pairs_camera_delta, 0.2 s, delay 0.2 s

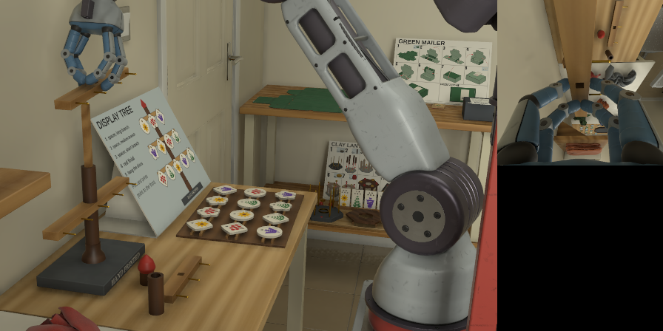R -286 -154 1207, -11 99 -4, 97 10 -22, 25, tips 18 -21 147, 18 20 146, -18 7 143, -18 -7 142. Base. Camera 614, 2 -95 -30

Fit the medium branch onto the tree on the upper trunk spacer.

position x=-22 y=+14 z=+19 rotation rx=-4.0 ry=-0.3 rz=+0.8 grip=-15 thumb thumb_x=+0 thumb_y=+11 thumb_z=-4 index index_x=+0 index_y=-15 index_z=-6 middle middle_x=+0 middle_y=-3 middle_z=-1 ring ring_x=+0 ring_y=+3 ring_z=-1 | base forward=+0 left=+0 turn_left=+0.0
